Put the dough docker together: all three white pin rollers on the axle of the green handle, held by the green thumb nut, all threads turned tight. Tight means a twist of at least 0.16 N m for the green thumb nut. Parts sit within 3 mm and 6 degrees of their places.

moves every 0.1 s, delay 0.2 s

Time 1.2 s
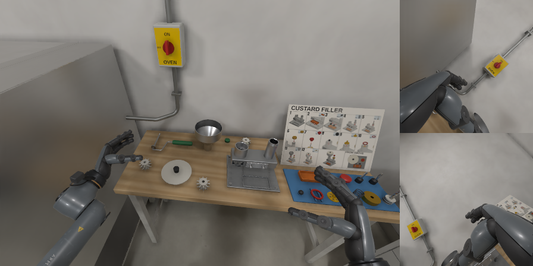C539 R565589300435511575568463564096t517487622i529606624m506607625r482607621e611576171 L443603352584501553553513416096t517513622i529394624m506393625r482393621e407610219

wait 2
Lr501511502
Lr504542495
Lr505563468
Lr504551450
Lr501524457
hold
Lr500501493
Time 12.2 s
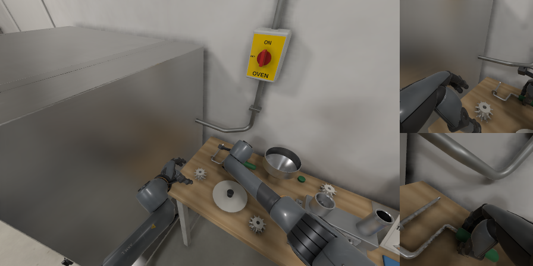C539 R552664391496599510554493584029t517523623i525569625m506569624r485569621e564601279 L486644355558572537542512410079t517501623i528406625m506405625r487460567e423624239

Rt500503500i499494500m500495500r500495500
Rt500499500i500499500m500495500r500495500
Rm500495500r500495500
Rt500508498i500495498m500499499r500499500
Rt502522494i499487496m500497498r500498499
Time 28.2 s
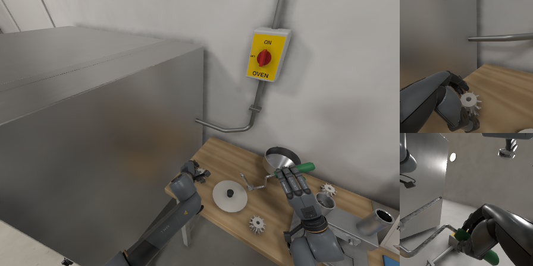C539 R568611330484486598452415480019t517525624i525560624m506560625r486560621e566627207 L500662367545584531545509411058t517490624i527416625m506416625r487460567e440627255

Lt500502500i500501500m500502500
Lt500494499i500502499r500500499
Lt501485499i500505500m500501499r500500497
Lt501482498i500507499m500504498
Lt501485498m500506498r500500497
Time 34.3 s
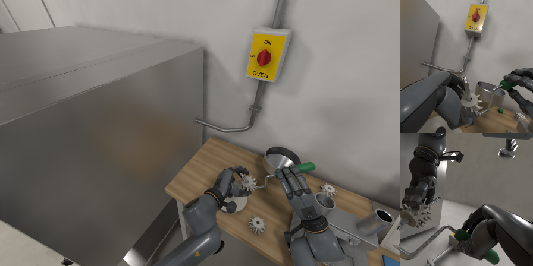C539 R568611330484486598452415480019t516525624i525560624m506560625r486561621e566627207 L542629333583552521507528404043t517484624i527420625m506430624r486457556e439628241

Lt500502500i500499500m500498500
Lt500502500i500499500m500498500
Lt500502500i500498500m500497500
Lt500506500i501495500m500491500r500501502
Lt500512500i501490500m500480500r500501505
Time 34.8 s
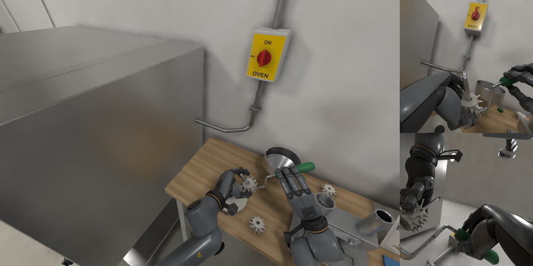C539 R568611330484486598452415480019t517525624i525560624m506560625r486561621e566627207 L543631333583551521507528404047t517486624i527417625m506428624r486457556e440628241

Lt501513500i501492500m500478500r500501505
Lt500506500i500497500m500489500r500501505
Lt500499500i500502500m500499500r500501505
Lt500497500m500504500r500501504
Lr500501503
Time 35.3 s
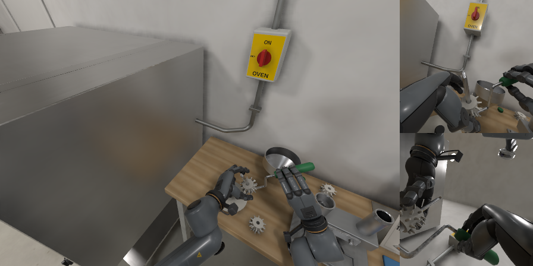C539 R568611330484486598452415480019t517525624i525560624m506560625r486560621e566627207 L543631333583551521507528404074t517499624i528408625m506407624r487459562e440628241

hold
hold
L495497499t500501500m500499500r500500501
L488493497t500503500i500498499m500497500
L480488495
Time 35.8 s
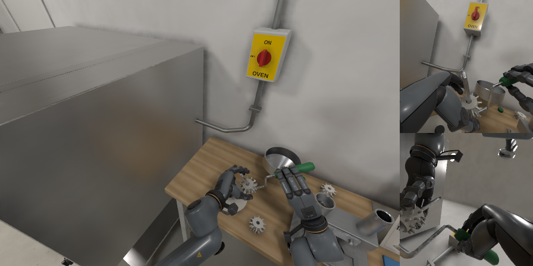C539 R568611330484486598452415480019t517525624i525560624m506560625r486560621e566627207 L542630333583551522507528404069t517496624i527410625m506410624r487460566e439628241

L475485494t500503500i500497500m500497500
L475485494t500502500i500497500m500498500
L478486494t500502500m500498500
L484489496
L490493497i500499500
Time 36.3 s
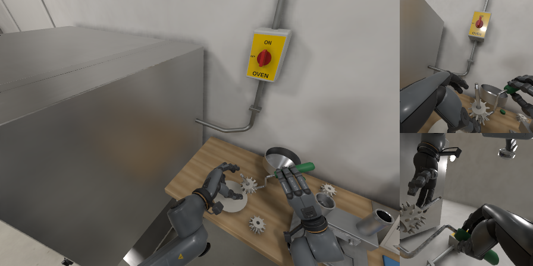C539 R568611330484486598452415480019t517525624i525560624m506560625r486560621e566627207 L531623330583552522507528404077t517500624i528406625m506406624r487460567e427625239

L495497498
L498499499
hold
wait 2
B500500495
B501500486
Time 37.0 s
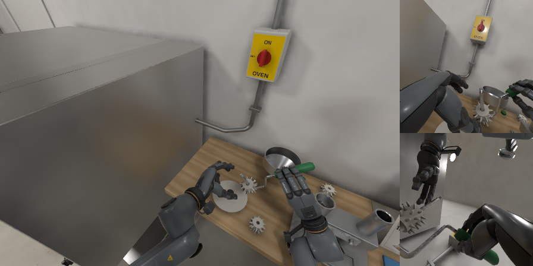C539 R568611330484486598452415480019t517525624i525560624m506560625r486560621e566627207 L528621329583552522507528404079t517501624i528405625m506406624r487460567e424624239

B501500474
R501500499 L501500500 B501500463
B502500455
R501499499 L501500499500501500500 B502500447
R501499500 L501500500 B502500440
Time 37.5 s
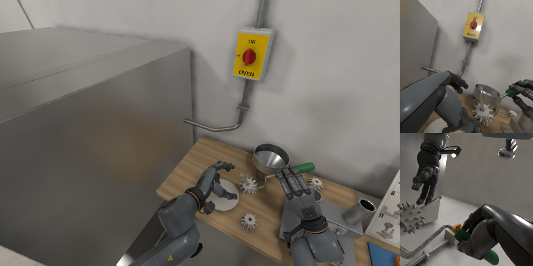C539 R568611329484486598452415480019t517525624i525560624m506560625r486560621e566627207 L528621329583551522507528404079t517501624i528405625m506406624r487460567e424624239

B503500433
B503500427
B503500423
R500499499 B503500420
L500499499 B503500418
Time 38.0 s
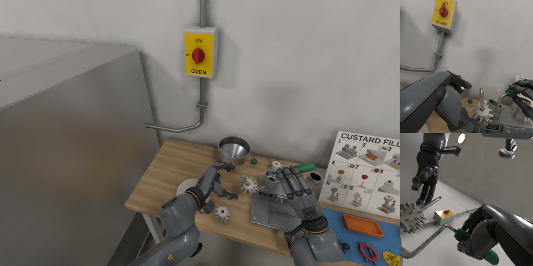C539 R569611329484486598452415480019t517525624i525560624m506560625r486560621e566627206 L528622329583551521506528404079t517501624i528405625m506406624r487460567e424624239

B503500417
B503500418
B503500421
B503500424
Rt505535487 B503500429
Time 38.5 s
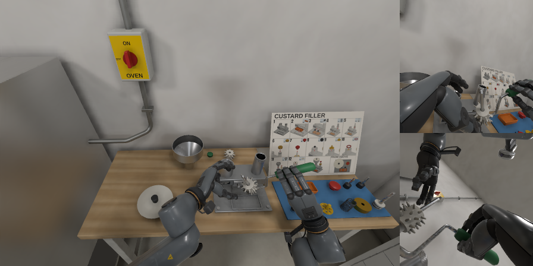C539 R569611329484486598452415480019t517525624i525560624m506560625r486560621e566627206 L528621329583552521506528404079t517501624i528405625m506406624r487460567e424624239

B503500435
B503500443
B502500451
L499500500 B502500460
R499499500 B501500470
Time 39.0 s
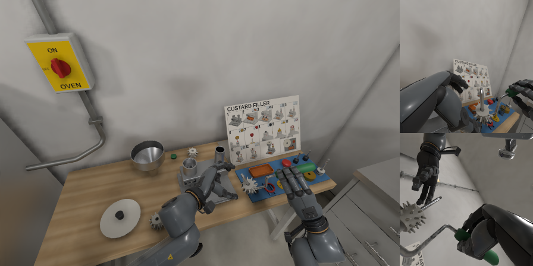C539 R568611329484486598452415480019t517525624i525560624m506560625r486560621e566627206 L528621329583552521506528404079t517501624i528405625m506406624r487460567e424624239

B501500480
B500500490
R498499500 L498500500
hold
R499500500
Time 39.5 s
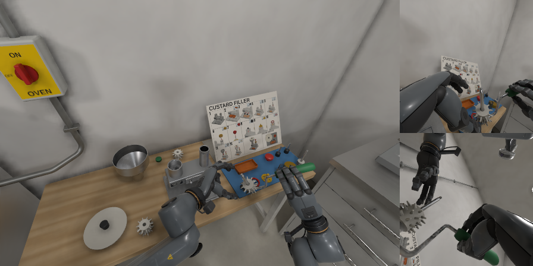C539 R568611329484486598452415480019t517525624i525560624m506560625r486560621e566627206 L528621329583552521506528404079t517501624i528405625m506406624r487460567e423624239

hold
L500500500500499500500
hold
hold
L495501499499498501500
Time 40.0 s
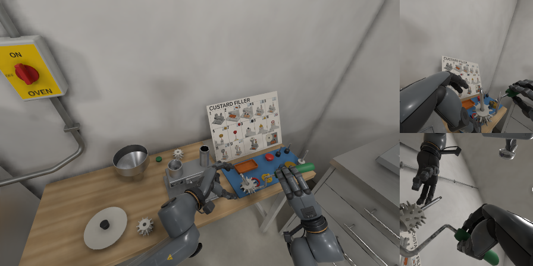C539 R568611330484486598452415480019t517525624i525560624m506560625r486560621e566627207 L528621330583552521507528404079t517501624i528405625m506406624r487460567e424624239

L489502499499495501500
L481503499498492502500
L474503499497489503500
L466504497495486504500
L460505496495484505500e500494469
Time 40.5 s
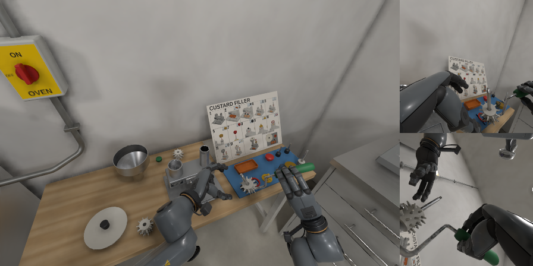C539 R568611330484486598452415480019t517525624i525560624m506560625r486560621e566627207 L520623329578555529517525405079t517501624i528405625m506406624r487460567e425623231

L457505495494484506500e498491470
L456506493494484506500e499490470
L455506491494484505500e500489469
L455507489493484506500e500488470
L455509487493484506500e501486471
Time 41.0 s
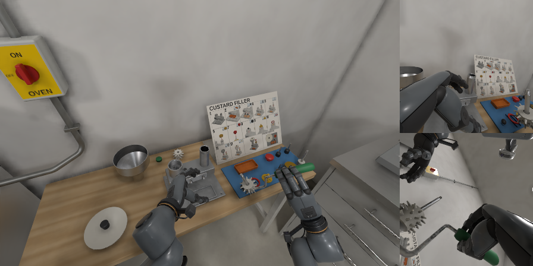C539 R568611330484486598452415480019t517525624i525560624m506560625r486560621e566627207 L496626326562566543542518411079t517501624i528405625m506406624r487460567e424619214

L456511485493485506500
L456513483492485506500
L457514481492485506500
L458517479492485505500e504481473
L460519478492485505500e504481475
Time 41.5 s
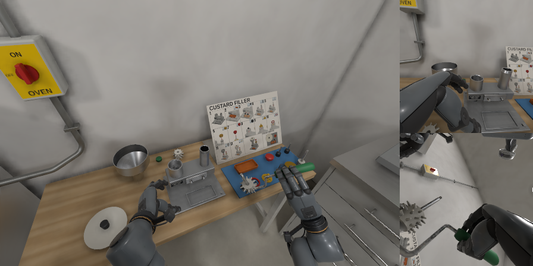C539 R568611330484486598452415480019t517525624i525560624m506560625r486560621e566627207 L474632319544577547562512422079t517501624i528405625m506406624r487460567e425612201

L463520477492486505500e506482477
L467521477492487505500e507483480
L473519479493489504500
L480516483495491503500
L486512488496494502500
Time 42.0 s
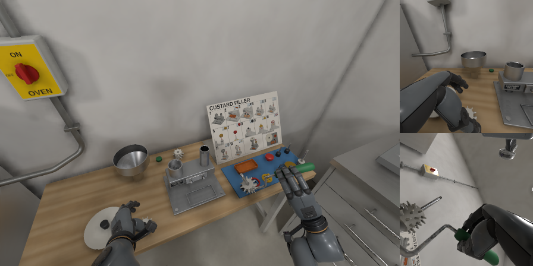C539 R568611330484486598452415480019t517525624i525560624m506560625r486560621e566627207 L453643305524587544580508440079t517501624i528405625m506406624r487460567e428600186

L491507492498496501500
L495503496499498501500
L498502499
hold
L500500500
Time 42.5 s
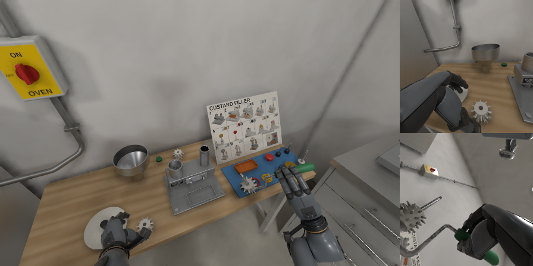C539 R568611330484486598452415480019t517525624i525560624m506560625r486560621e566627207 L448647301519589542583508445079t517501624i528405625m506406624r487460567e430598184

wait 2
L502505502
L503511505t500498500i500502500m500501500
L505518508t500496500i500503500m500502500r500500499
L506523511t500498500r500500499e502515513
L506524511t500498500i500502500m500502500
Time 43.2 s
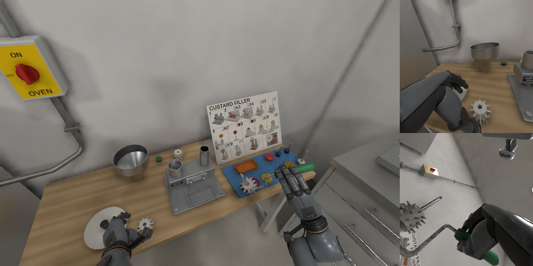C539 R568611330484486598452415480019t517525624i525560624m506560625r486560621e566627207 L449650303519589542583508445077t517500624i528406625m506406624r487460567e431601186

L505521510t500493500i500505500m500505500r500500498
L503516507t500499500i500502500m500501500r500500501
L502511504t500494500i500504500m500504500r500500499
L501505502t500502500i500499500m500500501r500500501
Li500499500m500501500r500500501
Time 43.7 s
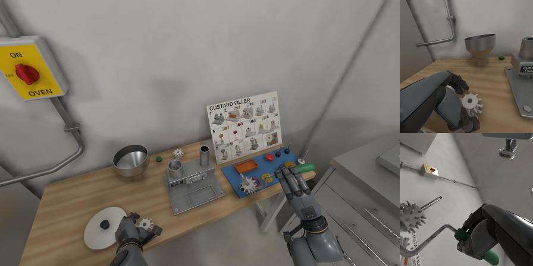C539 R568612330484486598452415480019t517525624i525560624m506560625r486560621e566627207 L451661308519589542583508445068t517495624i527411625m506410624r487460566e433607191

Li500499500m500499500
Lt500498500i500504500m500503500
Rt503535486i499483494 Lt500491500i499510500m500508500
Lt500489500i499513500m500512500
Lt500489500i499512500m500512500
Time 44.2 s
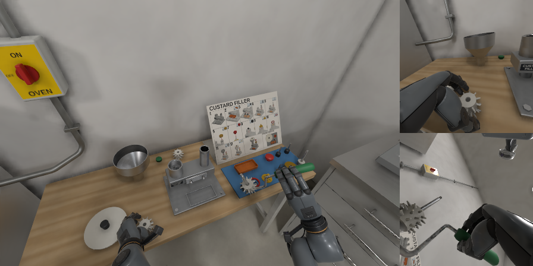C539 R568612330484486598452415480019t517525624i525560624m506560625r486560621e566627207 L452662308519589542583508445065t517494624i527413625m506412625r487460567e433608192

Lt500502500i499508500m500501500
Lt500495500i500499500m500502499r500500499
Lt501488499i500499500m500505498r500500497
Lt501482498i500501499m500507498
Lt500485498i500504499m500508498r500500497
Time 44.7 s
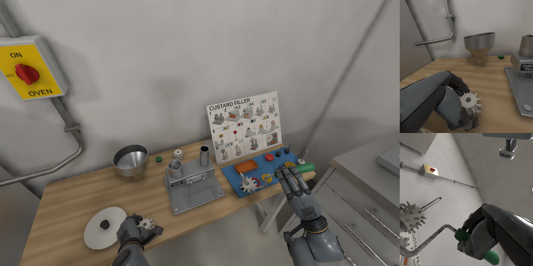C539 R568612330484486598452415480018t517525623i525561625m506560625r486560621e566627207 L452662308519589542583508445051t517488624i526423625m506419625r487460566e433608192

Lt500486498i499509499m500512498r500500497
Lm500513498r500500497
Lr500500497
Lr500500497
L500499500
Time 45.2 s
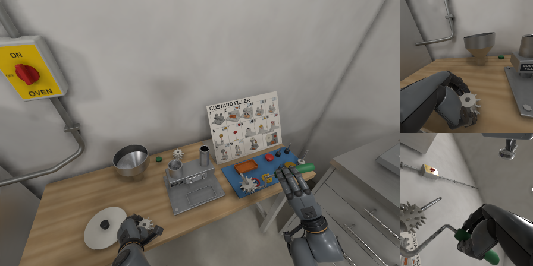C539 R568612330484486598452415480018t517525623i525561625m506560625r486560621e566627207 L452662308519589542583508445043t518483623i526427624m506421625r487460561e433608192

L500493499500501499500t500486498i500505499r500499498
L499484498501502499500
L499472498502503499500e491492494
L502462501503504499500t500486498r500499499e489492495
L509458509505508498500e487496501
